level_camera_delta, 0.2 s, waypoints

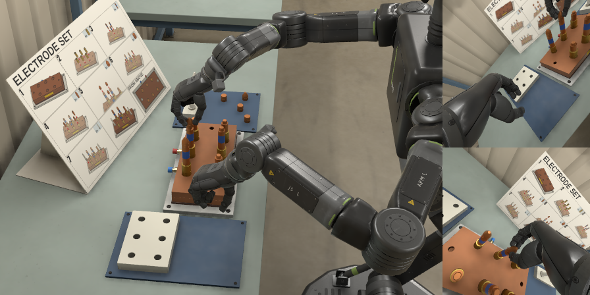R -81 1027 1408, 0 100 0, -99 0 11, 11, tips 15 32 124, 23 58 125, 7 59 125, -10 43 56, -22 42 51. L -15 1013 1080, 0 100 0, 90 0 -43, 26, tips 15 -26 125, 23 -67 125, 6 -68 125, -10 -40 66, -22 -39 59. Base. Camera 1192, 0 62 78, 100 0 0

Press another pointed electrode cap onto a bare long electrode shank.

R500505500500500500489t501513496i499494498m500493497r500499500l500500500 L500500500500500500499t500500499i500500500r500500499l500500500 B500500500
